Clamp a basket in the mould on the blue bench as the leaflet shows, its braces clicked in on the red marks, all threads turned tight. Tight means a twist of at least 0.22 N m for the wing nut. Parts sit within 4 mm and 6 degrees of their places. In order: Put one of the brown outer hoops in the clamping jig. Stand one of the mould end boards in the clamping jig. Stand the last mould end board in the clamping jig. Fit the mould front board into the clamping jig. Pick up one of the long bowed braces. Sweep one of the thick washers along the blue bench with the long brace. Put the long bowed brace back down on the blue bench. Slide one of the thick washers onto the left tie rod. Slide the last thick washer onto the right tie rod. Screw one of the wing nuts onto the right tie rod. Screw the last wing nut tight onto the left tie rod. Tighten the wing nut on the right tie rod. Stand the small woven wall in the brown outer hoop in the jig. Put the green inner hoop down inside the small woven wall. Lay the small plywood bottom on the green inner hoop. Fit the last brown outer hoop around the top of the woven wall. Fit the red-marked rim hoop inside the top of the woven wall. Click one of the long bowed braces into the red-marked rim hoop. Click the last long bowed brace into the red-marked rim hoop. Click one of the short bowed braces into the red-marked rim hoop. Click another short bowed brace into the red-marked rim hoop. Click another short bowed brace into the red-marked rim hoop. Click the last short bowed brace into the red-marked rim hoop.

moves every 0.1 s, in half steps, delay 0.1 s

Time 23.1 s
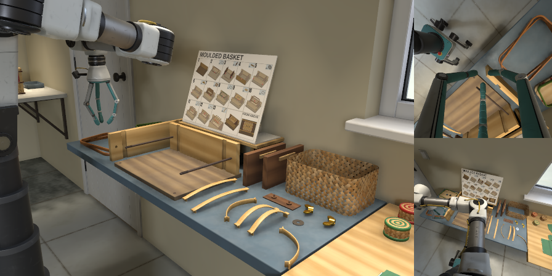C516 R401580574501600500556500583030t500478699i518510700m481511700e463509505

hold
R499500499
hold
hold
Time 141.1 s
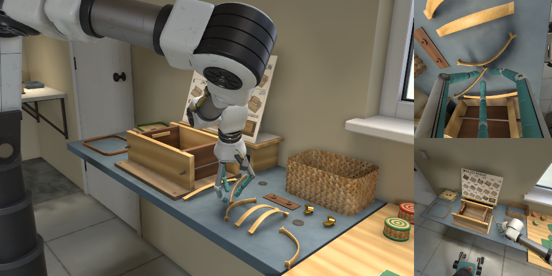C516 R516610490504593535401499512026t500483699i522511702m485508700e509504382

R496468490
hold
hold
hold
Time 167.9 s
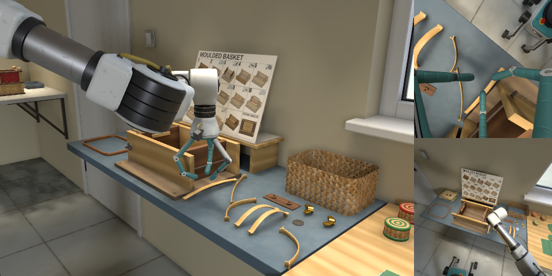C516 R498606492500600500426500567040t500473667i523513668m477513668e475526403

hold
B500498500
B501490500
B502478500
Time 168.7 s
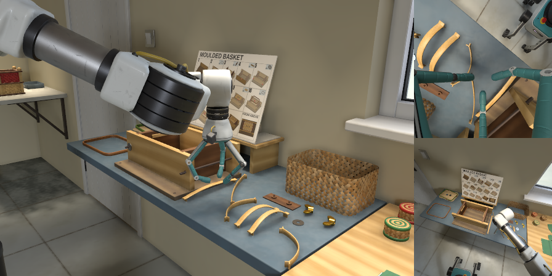C516 R510605483501600500426501567040t500473667i523513668m477513668e485526394

B506440500
B506440501
B506442501
B505446500
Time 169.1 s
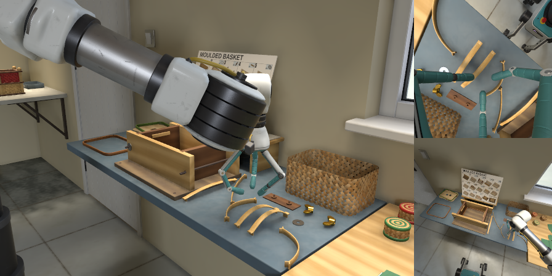C516 R532606466500600500426500567040t500473667i523513668m477513668e506526379

B505451500
B504459501
B503469501
B502481500
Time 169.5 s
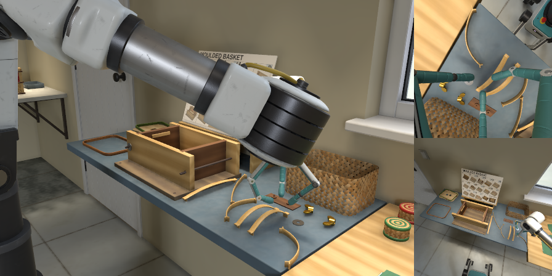C516 R547606454500600500426500567040t500473667i523513668m477513668e523526367

B501492500
hold
hold
hold
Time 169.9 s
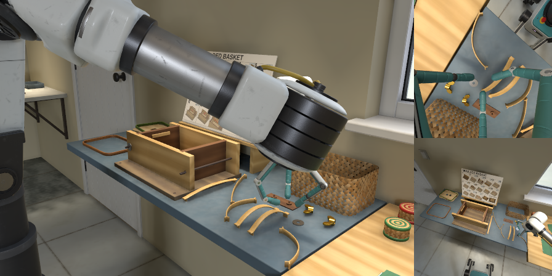C516 R549606453500600500426500567040t500473667i523513668m477513668e527526365

hold
hold
hold
hold
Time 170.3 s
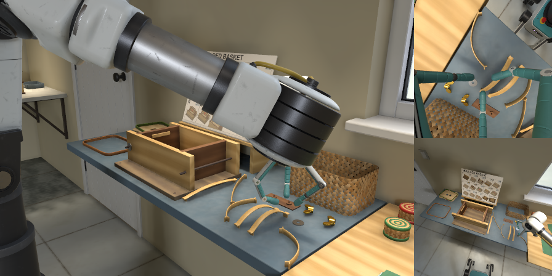C516 R549606453500600500426500567040t500473667i523513668m477513668e527526364

hold
hold
hold
R518520519
R537544537
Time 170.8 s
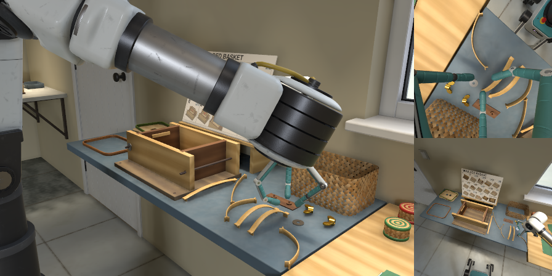C516 R549606453500600500426500567040t500473667i523513668m477513668e527526364

R551564553
R554566553500502500500
R538544538
R519520518
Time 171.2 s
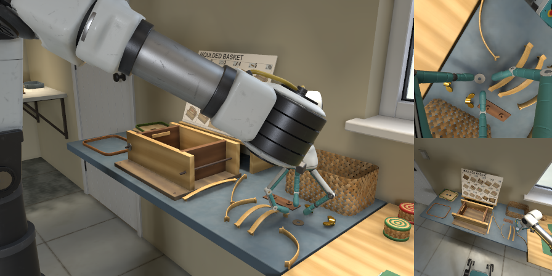C516 R558616461499600500426500567040t500473667i523513668m477513668e525530375

hold
hold
hold
hold
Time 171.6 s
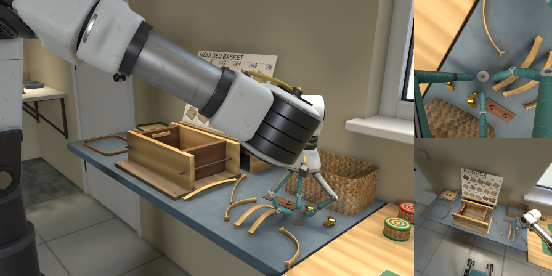C516 R560618462500600500426500567040t500473667i523513668m477513668e525531378

hold
hold
R499496499
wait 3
R496514498
R496530498
R496540498
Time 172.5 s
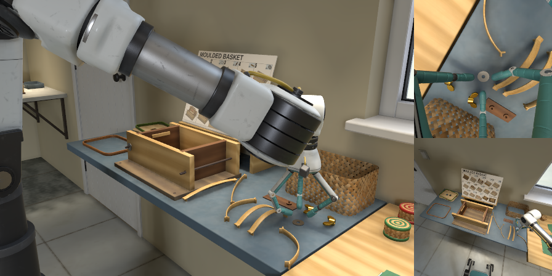C516 R560618462500600500426500567040t500473667i523513668m477513668e525531378

R497534500
R497520500
hold
hold
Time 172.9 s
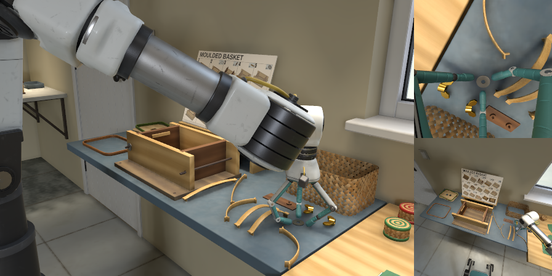C516 R560625462500600500426500567040t500473667i523513668m477513668e523534379

Rt500501501
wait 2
Rt500505500i496497500m505498500
Rt500505500
Rt500505500i495497500m505498500
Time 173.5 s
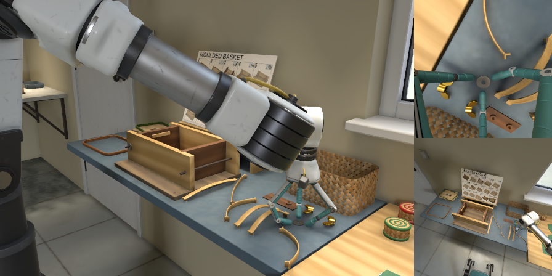C516 R560625462500600500426500567039t500474668i523513668m477513668e523534379

Rt500505500i495498500m504497500
Rt500505500i495498500m504497500
Rt500505500i495498500m504497500
Rt500504501i500499500m501500500
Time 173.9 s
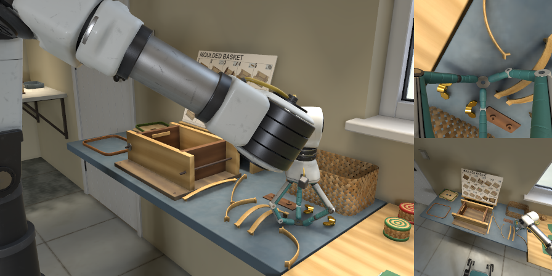C516 R560625462500600500426500567025t500482667i517510668m484510668e523534379

Rt500505500
Rt500501499i497498498m503498498
Rt500502498i493496496m506495496
Ri492496496
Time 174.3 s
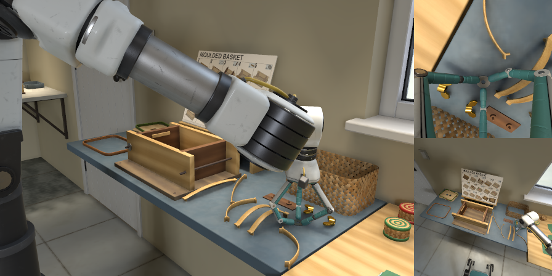C516 R560625462500600500426500567022t500486668i517510668m484510668e523534379

Rm507497497
Ri493497497
hold
hold
R499484499
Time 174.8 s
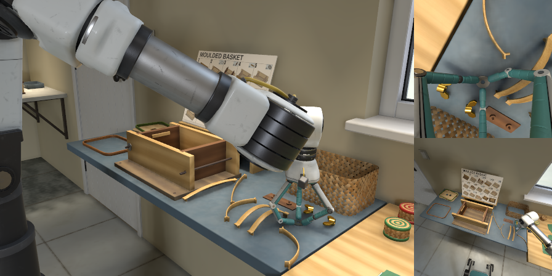C516 R560625462500600500426500567022t500485667i516509668m484509668e523534379

R497464500503498497500
R487426501511488485500
R469400501521476473500
R439398504527462459500
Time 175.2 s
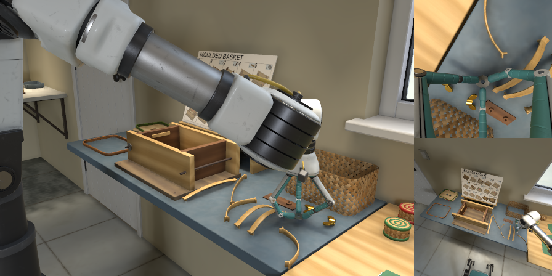C516 R559618463505600503424501565022t500484667i516509668m484509668e524532376

R410414514531452450500
R383444526526446446500
R367466538524446443500
R359486545520448441500
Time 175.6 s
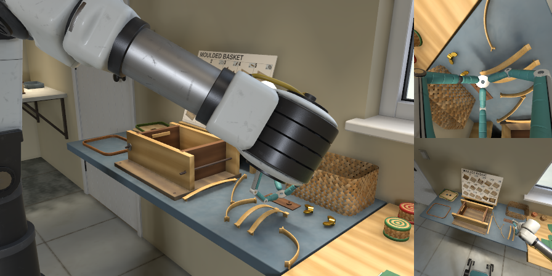C516 R547604466529593524411517543022t500484667i516509668m484509668e524530359

R355496549518452440500
R356502550514456438500t500504498i493498497
R360504552511458435500e452576539
R363502552509460430500e448576556
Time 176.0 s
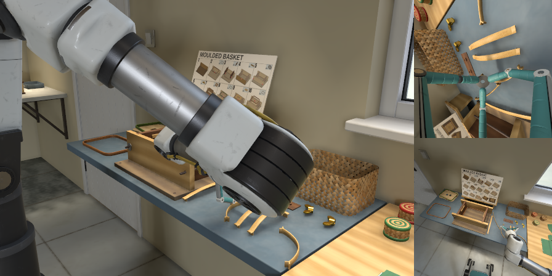C516 R524603475550575543413545521022t500484667i516509668m484509668e518540358

R366500555508464425500e442574567
R369496552506468421500e436572578
R375492552504470418500
R382496554501476418500
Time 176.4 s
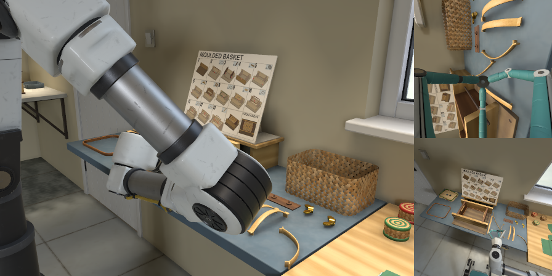C516 R503601485566548558438578506022t500485667i516509668m484509668e508553370

R387502557499480416500
R391516567498486418500
R399528571498490421500e403542613
R430522554498496445500
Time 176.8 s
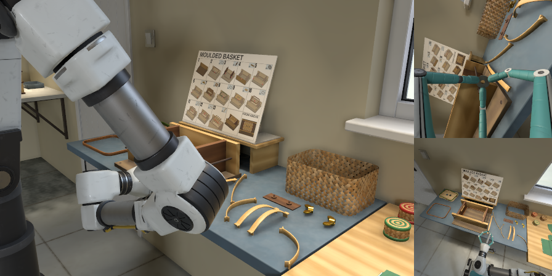C516 R485601496575513565482598501022t500485667i516509668m484509668e494564387

R463510528500498470500
hold
R499500499
hold
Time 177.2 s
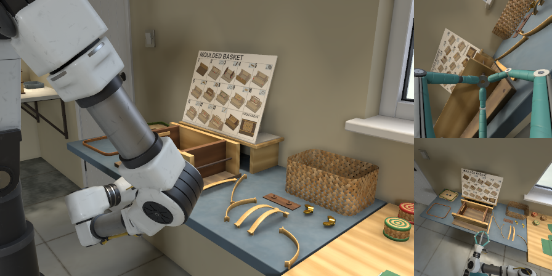C516 R478602502575499566501600501022t500485667i516509668m484509668e484567398

hold
R511500512499500501500
R522500521
R527500524
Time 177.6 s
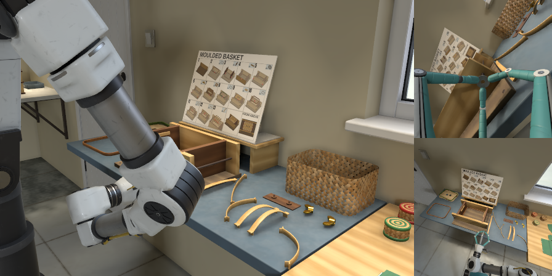C516 R479602502575500566500600500022t500485667i516509668m484509668e484567398

R522500521499500501500
R513498515
R509498510
R508498509
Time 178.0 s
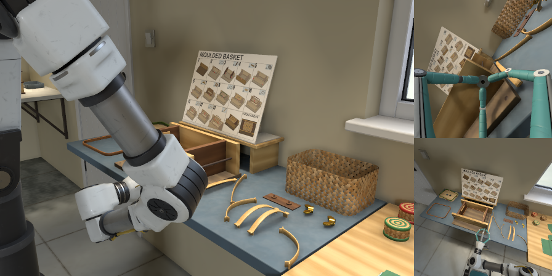C516 R483602506575501566499600500022t500485667i516509668m484509668e486566399

R507498507
R505498506
hold
hold
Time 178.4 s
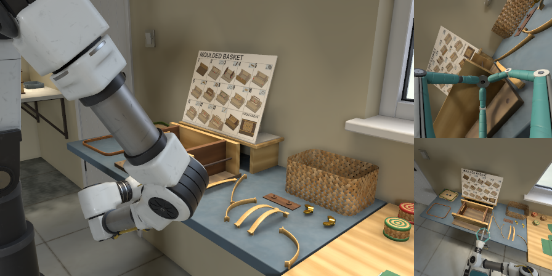C516 R484603507575501566499600500022t500485667i516509668m484509668e486566400

hold
R508498509
R518498516
R518498516
hold
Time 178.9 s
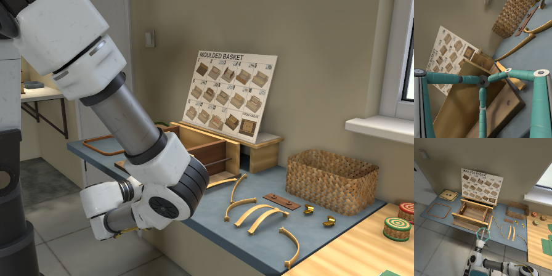C516 R486602508575501566499600500022t500485667i516510668m484509668e486565400

hold
hold
Rt500502499i495499498m505499498
Rt500501499i498500499m502499499
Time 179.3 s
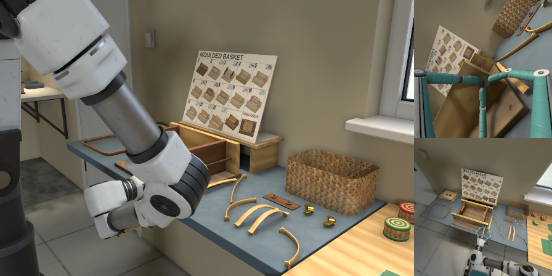C516 R487602509575501566499600500022t500485667i516510668m484509668e487565401

Rt500499500i501500500m499500500
Rt500498500i502500500m499501500
Rt500497500i503501500m498501500
Rt500497500i503502500m498502500
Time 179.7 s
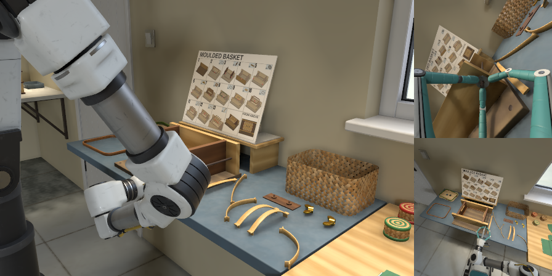C516 R487603509575501566499600499024t500483667i517510668m483509668e487565400

Rt500493501i506503500m495503500
Rt500491501i506503500m494504500
hold
Rm498501499
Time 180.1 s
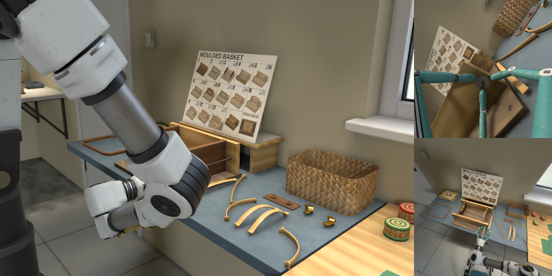C516 R487603509575501566499600500039t500474668i523513668m477513668e487565400

hold
hold
hold
hold
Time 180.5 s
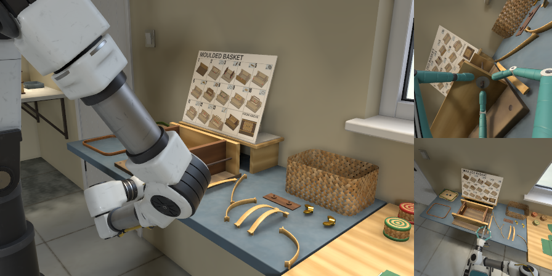C516 R487603509575501566499600500042t500473668i524514668m477513667e487565401

hold
R484498488
R469498475
R456500464e491508487
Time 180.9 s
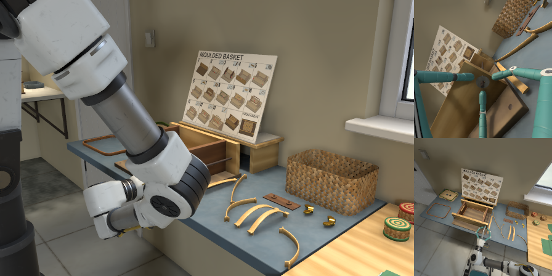C516 R486602508575501566499600500042t500473668i524514668m477513667e487565400

R454496461e492508488
R454478461
R456464464
R469466475
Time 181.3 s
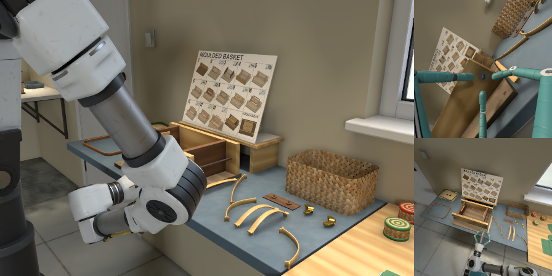C516 R479601502575501566499600499042t500473668i524514668m477513667e485567398

R482480486
R493492495
hold
hold
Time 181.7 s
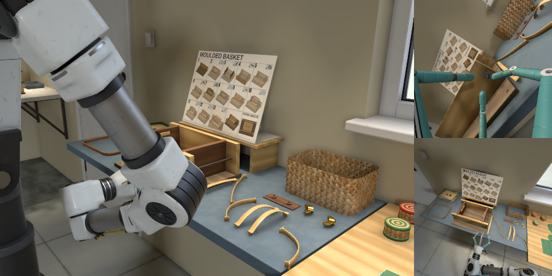C516 R476598499575501566499600499042t500473668i524514668m477513667e485567397

hold
Rt500495506i503502506m496502506
Rt500477521i518510521m482511521
Rt500453530i540523530m460523531
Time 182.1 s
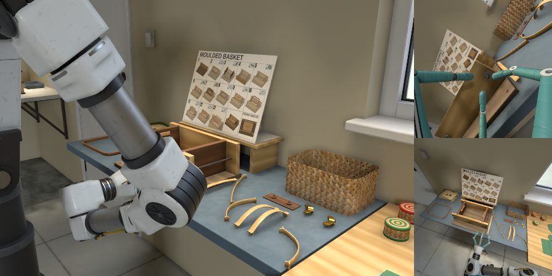C516 R476598499575501566499600500048t500469672i526515672m474515671e485567397

Rt500448523i550529523m450529523
Rt500460509i533519510m467519510
Rt500478501i519511501m481511501
hold
